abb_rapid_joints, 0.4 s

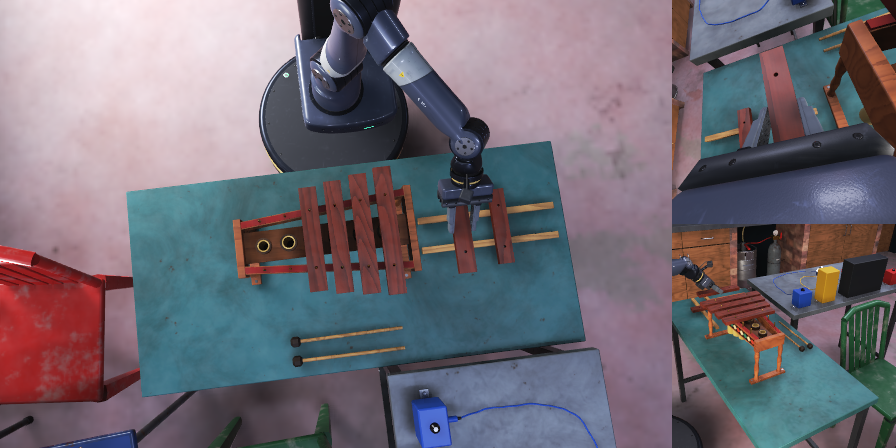R joints -37 15 87 -40 44 59, 534 235 190, 74 -1 -67, -1 -100 0, 40. Torso joints 286. Base. Camera 614 -73 1306, -11 2 -99, 12 99 0
MoveAbsJ [-37.3,15.0,87.1,-40.4,44.4,58.8], vmax, fine, tool0;
g_MoveTo 39.5;
Set_torso [285.8];
Set_base [0.0,0.0,0.0];

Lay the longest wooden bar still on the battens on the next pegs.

MoveAbsJ [-27.9,6.8,85.4,-28.7,47.4,40.3], vmax, fine, tool0;
g_MoveTo 0.0;
